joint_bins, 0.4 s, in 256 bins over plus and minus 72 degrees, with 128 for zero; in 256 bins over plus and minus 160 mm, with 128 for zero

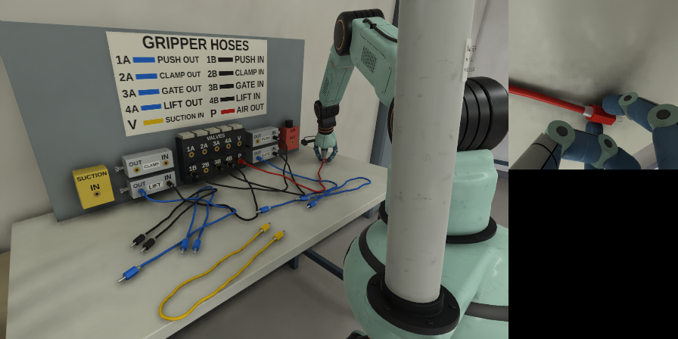R joints 37 55 77 -10 25 35, 497 -442 13, 16 -30 -94, 44 -83 34, 27, tips 0 28 99, 17 9 146, -15 10 147. Torso joints 281. Base. Camera -160 485 413, 72 -58 -37, -63 -78 -1

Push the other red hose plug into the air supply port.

128 128 128 128 128 128 54 128 129 130 128 128 128 123 126 126 128 128 128 128
